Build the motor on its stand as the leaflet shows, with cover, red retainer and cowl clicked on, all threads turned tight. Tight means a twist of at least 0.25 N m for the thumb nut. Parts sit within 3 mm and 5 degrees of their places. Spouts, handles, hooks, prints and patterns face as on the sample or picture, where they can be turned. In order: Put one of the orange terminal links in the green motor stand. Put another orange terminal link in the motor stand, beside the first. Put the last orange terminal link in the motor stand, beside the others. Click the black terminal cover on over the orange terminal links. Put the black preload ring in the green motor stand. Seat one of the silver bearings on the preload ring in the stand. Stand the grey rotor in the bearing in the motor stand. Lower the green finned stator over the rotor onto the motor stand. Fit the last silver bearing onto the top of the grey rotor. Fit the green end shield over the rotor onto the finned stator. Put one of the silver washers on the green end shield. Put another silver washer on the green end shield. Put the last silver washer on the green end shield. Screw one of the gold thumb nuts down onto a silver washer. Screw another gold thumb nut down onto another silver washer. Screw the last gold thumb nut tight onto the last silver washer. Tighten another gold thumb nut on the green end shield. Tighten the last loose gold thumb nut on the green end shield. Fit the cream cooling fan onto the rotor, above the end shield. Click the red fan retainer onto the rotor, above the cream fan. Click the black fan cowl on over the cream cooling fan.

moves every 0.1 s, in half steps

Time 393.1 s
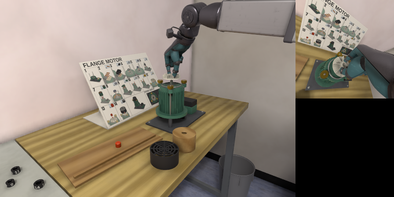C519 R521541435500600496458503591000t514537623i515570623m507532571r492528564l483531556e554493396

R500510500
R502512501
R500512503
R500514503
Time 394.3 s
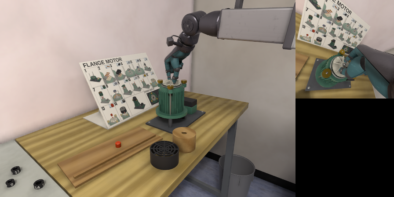C519 R521547436500600497458503590000t516536623i515569623m507532570r492529564l483531556e554498396

R499512502
hold
Rt501519492i502484497l501500501
hold
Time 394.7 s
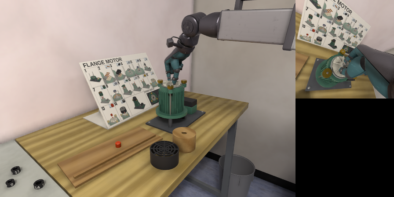C519 R521548436500600497458503590000t516536623i515569623m507532570r492529564l483531556e554499396

hold
R499514502t503526488i504477494
R499520502t503527487i504475493
R500520503498500499500t503527487i504474493
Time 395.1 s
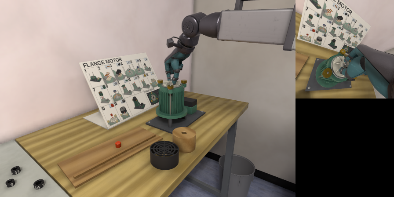C519 R521548435499600497458503591000t516536622i515569623m507532570r492529564l483531556e554499396

Ri504473493
Rt503526488
hold
hold
R499514502
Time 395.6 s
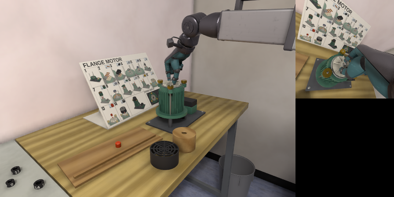C519 R521548435500600497458503590000t516537622i515569623m507532570r492529564l483531556e554499396

R499510502
R499504502
R500500503t502520492i503479496
Rt501507498i501493499r500500499
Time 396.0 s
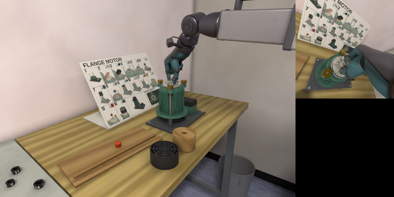C519 R521548436500600496458503590000t515536623i516569623m507532570r492529564l483531556e554499396

R499500502t500500499i500501500r500500499l500500499
Rt500500499r499500500l499500500
Ri499501500r499500500l500500501
Rt501500500i499502500r500500501l501500501
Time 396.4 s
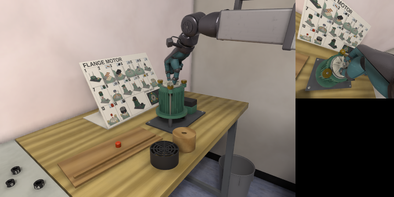C519 R521548436500600496458504590002t515534622i516570623m507532570r492529564l482531556e554499396

Rt501498500i500504500r501500500l501500500
Rt500491500i500508500m500500504r500500503l500500502
Rt500486499i500509499m500501507r499501506l500499506
Rt500485499i500505499m500500509l500500510
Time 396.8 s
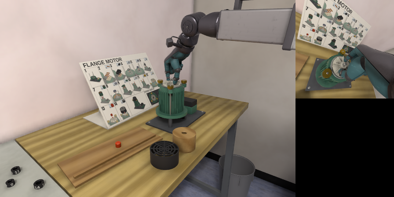C519 R521548436500600496458504590013t515527622i515577623m507532574r492529567l482531559e554499396

Rt500493500i500499500m500503510l500501510
Rt500500501i500496500m499503509r500500505
Rt500503500i500496500m499503507r500500505l500502505
Rt500503500i500496500m500501503r500501503l501501502
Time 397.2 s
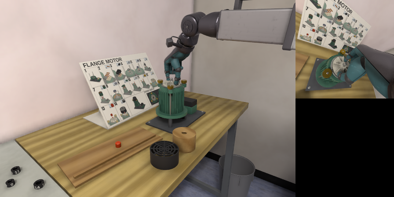C519 R521548436500600496458504590019t515521622i515575623m506535585r492530575l482531568e554499396

Rm500501502r500501502l501501502
Rr500501502
Rl500500502
hold
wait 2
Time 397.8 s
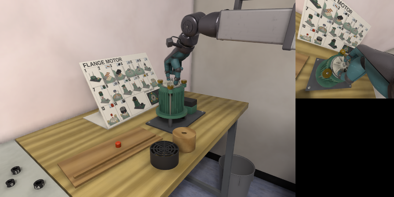C519 R521548436500600496458504590017t515523622i515573623m506536587r492531578l481532571e554499396

R502490501
R500476500
R497458500
R492448497
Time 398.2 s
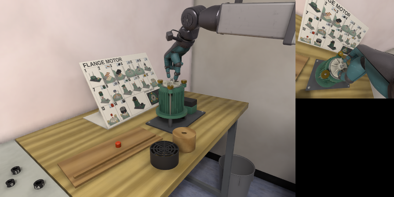C519 R521541435500600496458504591017t515523622i515573623m506536587r492531578l481532571e554495396

R479464484500502500500
R461490468t500502500i500498500
R445522453500504500500t500504499i500496499r500500499l501500500
R434544445501506498500t501512497i501488498m500499497r500499497l501500497
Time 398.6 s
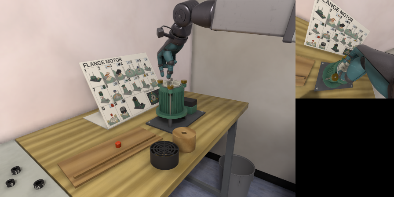C519 R512541428500600497460503592012t515526622i516569623m506536587r492531578l482532570e547492391

R429554441503506500500t500502500i500498500m500500499r500500499l501501500
R427554440502506501500t501507498i501493499m500499498r500500498l501500499
R429554439502506501500t499494502i499506501m500501502r500501501l500500502
R430554440500506500500t499494501
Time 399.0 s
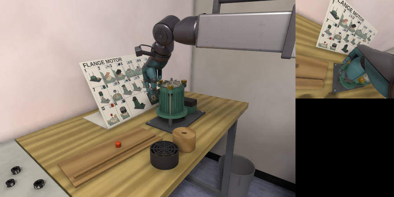C519 R497553414500600498464502593008t516529621i516567623m506536586r492531577l482532570e533502379

R430554440500506500500
R429554441500506500500
R427554440502506501500
R430554440502506501500
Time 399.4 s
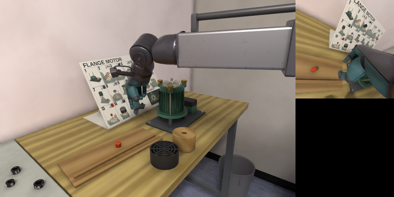C519 R482564401500600499468501595014t515524622i515570623m506537587r492532578l482532571e519512368

R433552442502506501500
R439546449500506500500
R455534463500504500500
R471522478500502500500
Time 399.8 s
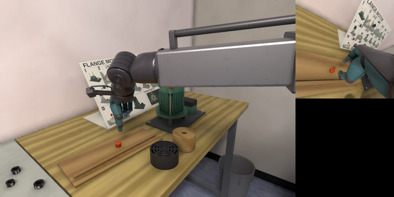C519 R471573391500600500472500596014t515524622i515570623m506537587r492532578l482532571e506520358

R489510492
R498504499
R502500501
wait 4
R502500504
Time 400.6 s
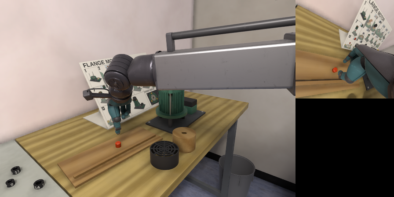C519 R470574391500600500472500596014t515524622i515570623m506537587r492532578l482532571e505522357

hold
hold
hold
R500516503
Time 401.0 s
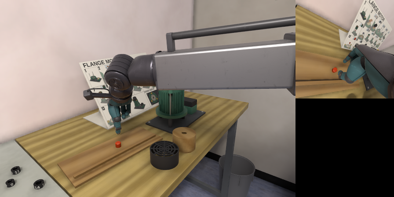C519 R470574391500600500472500596014t515524622i515570623m506537587r492532578l482532571e505522357

R500538503
R500558503
R500566503
R500552503
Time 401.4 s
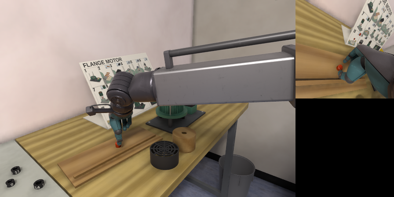C519 R470586391500600500472500596014t515524622i515570623m506537587r492532578l482532571e505531357

R500530503
R502512501
hold
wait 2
Rt500504500i500496500
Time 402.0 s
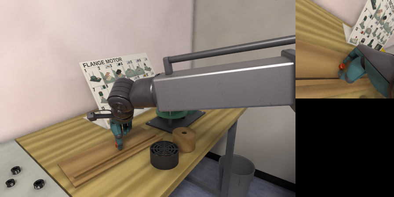C519 R470589391500600500472500596014t515524622i515570623m506537587r492532578l482532571e505534357

Rt500505500i500495499
Rt500505500i500495499
Rt500504500i500497500
Rt500504500i500501500
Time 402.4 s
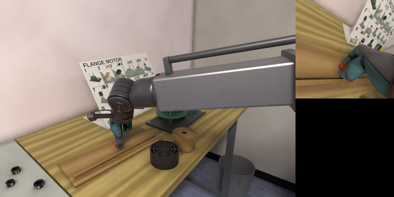C519 R470589391500600500472500596006t515530622i515565622m506537587r492532578l482532571e505534357

Rt500504500i500501500
Rt500504500i500497500
Rt500504500i500497500
Rt500500499i500503500
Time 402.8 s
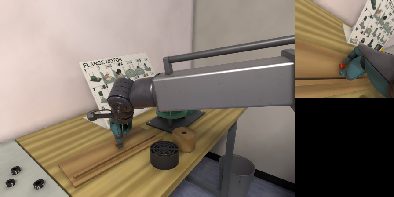C519 R470589391500600500472500596003t515533622i515565623m506537587r492532578l482532571e505534357

Rt500504498i500498499m500499499r500499499l501500499
Rt501508497i501492499m500498496r500499496l501500497
Rt501511497i502489498l502499496
Rm500498496r500499496l502499496
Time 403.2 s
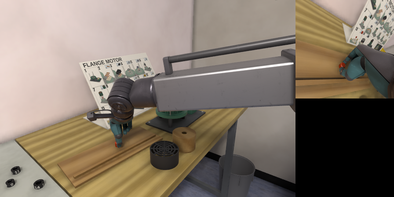C519 R470589391500600500472500596000t515536621i516565623m506535584r492531575l482531568e505534357

Rm500498496r500499496l502500496
Rt501508498i501493499m500498496r500499496l501499496
Rt501504499i500497500m500499496r500499496l501499496
Rm500499496r500499496l501500497
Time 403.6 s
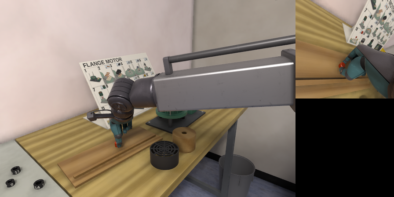C519 R470589391500600500472500596000t515536622i516565623m506533579r492530571l483530562e505534357

Rt500504499r500499496l500501499
Rm500500498r499500497
hold
hold
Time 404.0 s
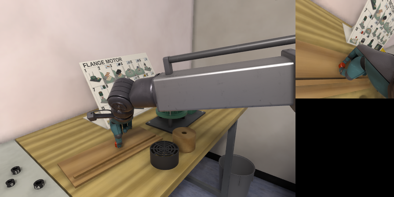C519 R470589391500600500472500596000t515535622i516565623m506533576r492529568l483531561e505534357

R500492503
R505484506
R518468516
R530452527
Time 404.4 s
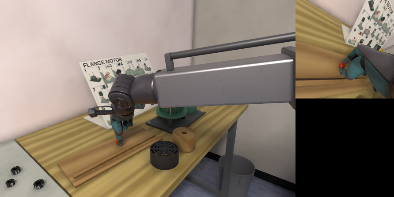C519 R471585392500600500472500596000t515535622i516565623m506533576r492529568l483531561e506531358

R545438539
R554430548
R560428553
R560428553t501506498r500500499l501500502
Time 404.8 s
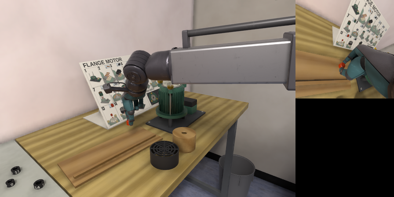C519 R482571402500600500472500596000t515535622i516565623m506533576r492529568l483531561e516519366

R562428554
R562430554
R562428554i500495499l501500501
R560428553t501507497i500494499m500500499r500500497l501500500
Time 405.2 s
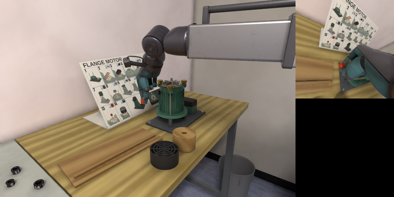C519 R495556413500600500472500596000t515536622i515565623m506533576r492529569l483531561e528506375

R559430555t501506498i500495499
R561434556t502507498i501494499m500500498l501500499
R565442559t501505498i501495499m500500498r500500497
R570454560t501506498i501493499
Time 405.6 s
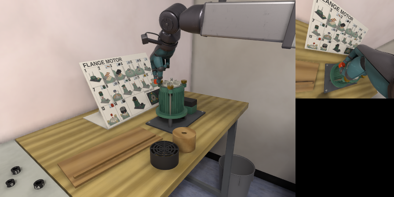C519 R508541424500600500472500596000t516536621i515565623m506533574r492529567l483530560e539494384

R568474559t500505498i500495499
R562488554t501506498i501493499
R543500540t501507498i501492499m500500498r499500497l500501500
R523504522t501509497i501491498l500501499
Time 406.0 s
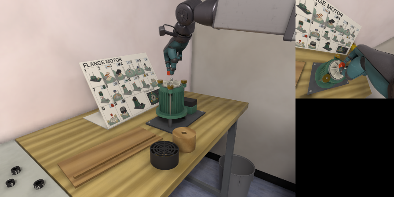C519 R520538435500600500472500596000t516536621i516564623m506533573r492529566l483531559e550491393

R508504509t501508497i501493499m501500497r500500497
Rt500505499i500498500m501500500r500500498
Rm500500502r500501500l501500502
Ri500497500m500500504r500500502l501500503
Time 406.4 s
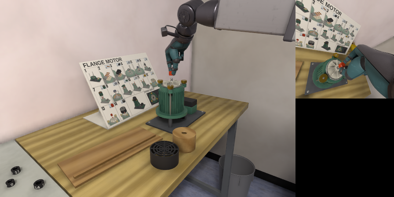C519 R522538436500600500472500596000t516536622i515565623m507533572r492529565l483531558e551492394

Rl501500504
hold
hold
R499502502
hold
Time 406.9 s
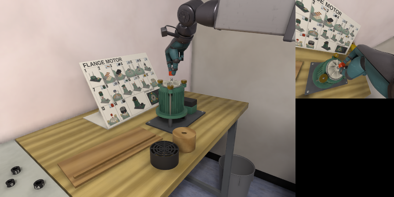C519 R521538436500600500472500596000t516536622i515565623m507533575r492529568l483531561e551492394

Rm499500501r499500500
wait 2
R500502500504500501500
R501504498509500502500
R502506497507500500500
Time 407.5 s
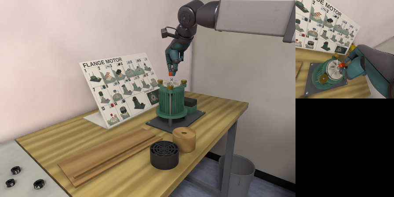C519 R521539436500600503472497596000t516536622i515565623m506533576r492529569l483531561e551493392

R501508498504500501500
R500510503
R500510503
R500510503
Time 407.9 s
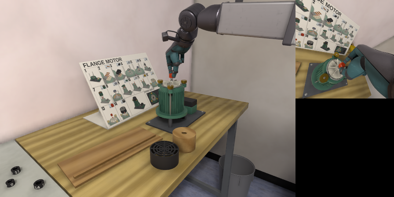C519 R522541436499600505472495596000t516536622i515565623m506533576r492529569l483531561e552495391

R500510500
R500510500
R499510502
R499510502
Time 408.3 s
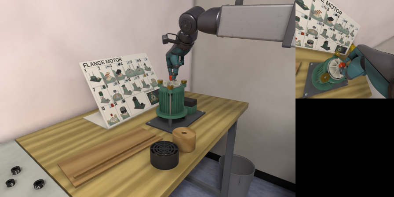C519 R522543436499600505472495596000t516536622i515565623m506533576r492529569l483531561e552497391

R500510500
R502508501
hold
R499500502t500506497i501494499r500500498
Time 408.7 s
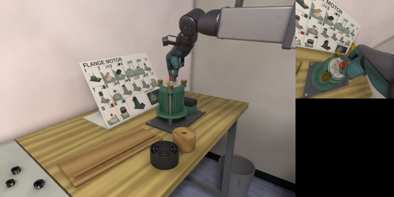C519 R522544436499600505472495596000t515536622i515565623m506533576r492529569l483531561e552498391

Rm500500499l501500500
Rt500507498i501492499m501500498r500500497l501500499
Rr500500497
hold
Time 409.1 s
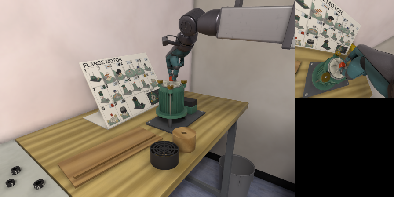C519 R522544436499600505472495596000t515536622i515565623m507533574r492529567l483531560e552498391

hold
Rt501506498i501495499l501500501
R500500500t501504498i501497499m500500501r499500500
R500500500500502500500t500502500i500499500m500500501r499500500l500500501
Rt500499500i499500500m500500499r500500499l500500499
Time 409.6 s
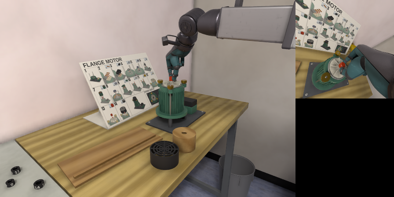C519 R522544436499600505473495596000t515536622i515566623m507533575r492529567l482531560e552497391

R499500502m500500499r500500499l500500499
Rt500499500i500501500l501500500
Rt500499500
Rt500497500i500503500
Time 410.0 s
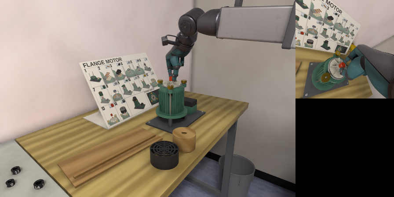C519 R522544436499600505473495596001t515534622i515567623m507533574r492529567l482531559e551497391

Rt500493500i500505500m500501503r500500503l500500502
Rt500493500i500504500m499500506r500500505l500501505
R502492501500498500500i500501500m499501505r500500506
R502484501i500498500r500500505
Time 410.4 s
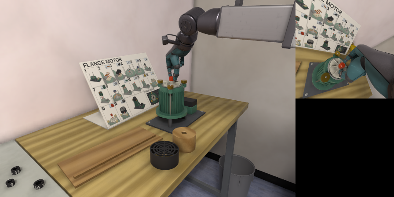C519 R522543436499600505473495596010t515528622i515571623m507533579r492529572l482531563e552497391

R501482498m500501503r500501503l500500505
R502486494m500501503r499502504l500501506
R504492481m500501503l500501506
R509498469m500501503l500501502
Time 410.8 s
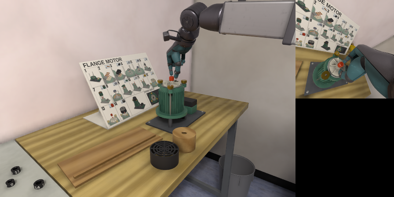C519 R522540434499600505472495596010t514527622i515569623m507535582r491531577l482532569e553494389

R508504476m500501503r500500501l500500502
R503510492m500501503
R499514502m500501503
R499518502
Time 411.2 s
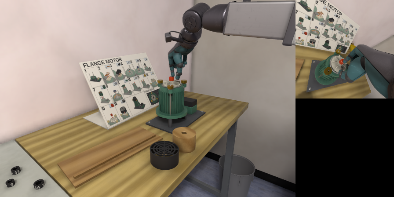C519 R523541430499600506472494596011t514527622i515569623m507536586r491531579l482532571e554495386

R499524502
R499528502
R500530503r500500499
hold
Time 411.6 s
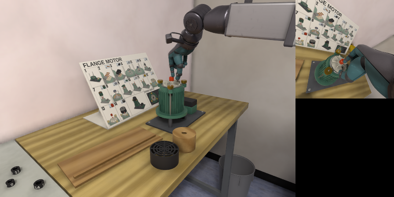C519 R523541430498600508472492596011t514527622i515569623m507536587r491531579l482532571e554497385

hold
R499518504
R499506504
R499500504
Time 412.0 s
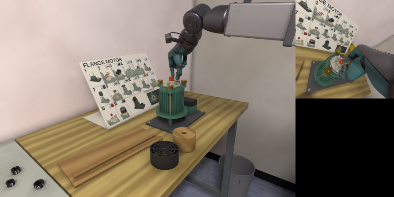C519 R523541431498600507472493596010t514527622i515568623m507536587r491531578l482532571e554496385

R499494504
R494494518
R490498533
R491504531
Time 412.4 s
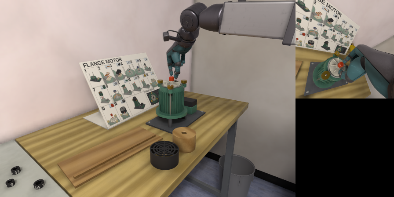C519 R522540435499600505472495596011t514527622i515568623m507536587r491531578l482532571e552495389

R495510516
R498514506
R499516502
R500514500
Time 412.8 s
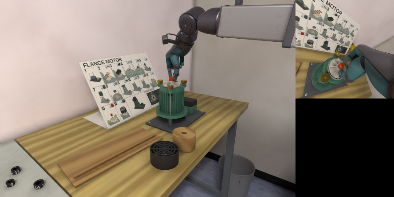C519 R522543436499600505472495596011t514527622i515568623m507536587r491531578l482532571e552497391

R500508500
hold
Rt501501500
Rt500505500i500497500
hold
